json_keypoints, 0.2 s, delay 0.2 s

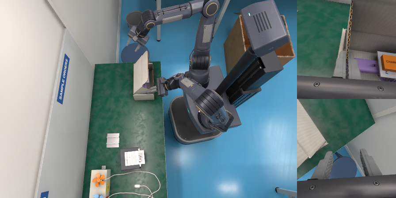R 478 -323 1066, 49 -3 -87, 72 -55 43, 50. L 428 -76 919, 85 -11 -52, -11 -99 3, 2. Base. Camera 466 361 1960, -2 -35 -94, -98 19 -5
{"right": {"points": [418.9, -319.7, 1170.3, 453.0, -303.7, 1051.1, 503.5, -342.4, 1081.1]}, "left": {"points": [326.3, -62.6, 981.0, 426.8, -87.0, 919.1, 429.3, -65.1, 918.5]}, "base": [0.0, 0.0, 0.000]}

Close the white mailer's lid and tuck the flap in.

{"right": {"points": [416.7, -261.5, 1184.1, 438.3, -257.5, 1061.0, 498.6, -277.8, 1091.0]}, "left": {"points": [326.3, -62.9, 980.6, 427.0, -86.1, 918.8, 429.3, -66.3, 918.3]}}
